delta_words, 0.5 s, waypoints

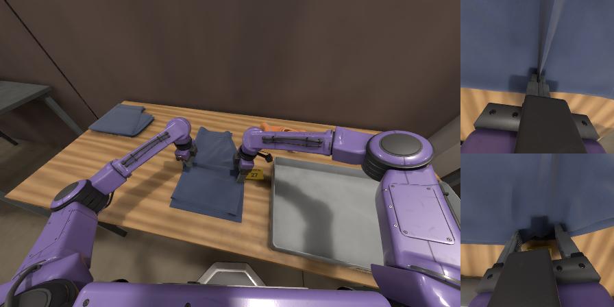R 38 568 384, -21 98 -1, -8 -1 100, 70. L -186 569 434, -1 100 0, -22 0 -98, 4. Base. Camera 586, 0 75 66, 100 0 0

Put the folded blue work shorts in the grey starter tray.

R right 1 down 2 tipaway 0 close 8 L left 1 down 2 tipaway 0 open 1 B500500500
